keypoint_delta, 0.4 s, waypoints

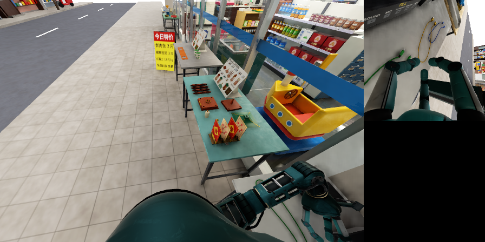R 501 582 -25, 8 54 -84, -84 -42 -35, 22, tips 0 -20 153, 17 10 152, -17 10 152. Base. Head -9 48. Camera 1560, 0 74 67, 100 0 0

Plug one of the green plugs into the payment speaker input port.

R500539500495498498503502501t500500500i500501500m500501500 B500500500
